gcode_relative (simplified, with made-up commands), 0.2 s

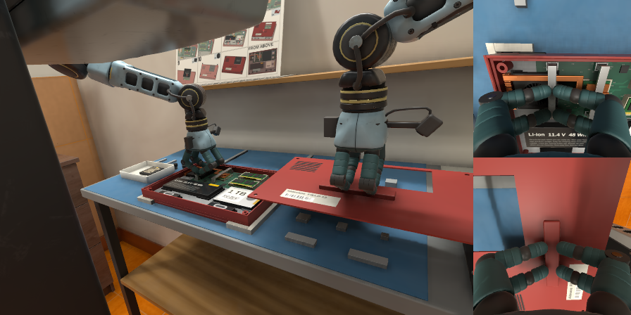R 287 -181 877, 0 1 -100, -100 0 0, 9, tips 19 -13 108, 19 13 109, -19 13 109, -19 -13 109. L 377 240 818, 0 0 -100, 0 -100 0, 1, tips 19 8 107, 19 -9 107, -19 -9 107, -19 8 107. Base. Camera -114 -250 1073, 76 57 -30, 57 -81 -11

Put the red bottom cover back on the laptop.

T1 G91 G1 X0.3 Y0.1 Z-0.1 A0.0 B0.0 C0.0 S0.0
T2 G91 G1 X0.2 Y0.2 Z2.9 A0.0 B0.0 C0.0 S3.4
T2 M100 (thumb) 0.0 3.0 0.0
T2 M100 (index) 0.0 -4.0 1.0
T2 M100 (middle) 0.0 -5.0 1.0
T2 M100 (ring) 0.0 4.0 1.0
